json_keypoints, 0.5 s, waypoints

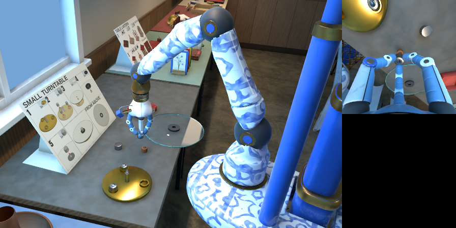R 475 0 106, 0 0 -100, 62 -78 0, 19, tips 0 -16 146, 15 9 146, -16 9 146. Base. Camera -69 815 770, 39 -77 -51, -87 -48 6
{"arm": {"points": [475.1, 0.4, 225.7, 462.8, 15.4, 105.7, 487.0, -14.9, 105.7], "thumb": [0.0, -16.3, 145.9], "index": [15.0, 8.8, 146.1], "middle": [-16.1, 9.2, 146.1]}, "base": [0.0, 0.0, 0.000]}

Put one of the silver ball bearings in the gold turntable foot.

{"arm": {"points": [402.2, 93.5, 225.7, 396.2, 104.0, 105.7, 406.4, 81.9, 105.7], "thumb": [0.0, -8.6, 142.2], "index": [5.2, 2.8, 141.2], "middle": [-6.0, 3.2, 141.0]}, "base": [0.4, 0.2, 0.000]}
